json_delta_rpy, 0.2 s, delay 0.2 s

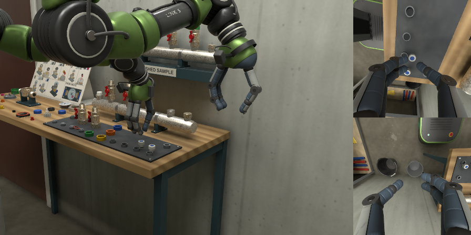R 379 -335 195, 0 0 -100, -8 100 0, 37, tips 0 -28 146, 12 27 147, -12 27 147. L 397 -28 66, 0 0 -100, 100 9 0, 17, tips 0 18 145, 12 -16 146, -12 -16 147. Base. Camera -298 -688 375, 77 58 -28, 61 -79 3

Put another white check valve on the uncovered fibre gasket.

{"left": {"position": {"x": 0.1, "y": -0.9, "z": -7.4}}}
